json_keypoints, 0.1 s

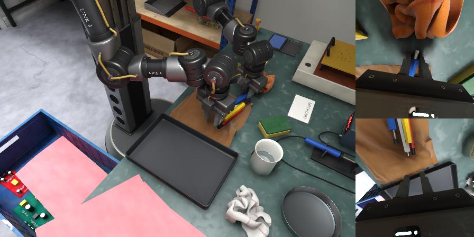R 448 -158 94, 0 0 -100, 98 -18 0, 28. L 478 80 14, 1 5 -100, 95 -30 0, 21. Base. Camera 637 -634 741, -35 51 -79, 83 56 0
{"right": {"points": [447.7, -158.5, 213.6, 424.2, -153.9, 93.6, 471.4, -162.6, 93.6]}, "left": {"points": [475.9, 74.0, 133.5, 497.1, 73.7, 13.6, 457.9, 86.0, 13.7]}, "base": [0.0, 0.0, 0.000]}

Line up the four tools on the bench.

{"right": {"points": [447.5, -158.3, 213.7, 424.0, -153.7, 93.7, 471.2, -162.4, 93.7]}, "left": {"points": [475.4, 74.9, 134.3, 492.9, 75.7, 14.4, 461.4, 85.6, 14.4]}, "base": [-0.1, 0.0, 0.000]}
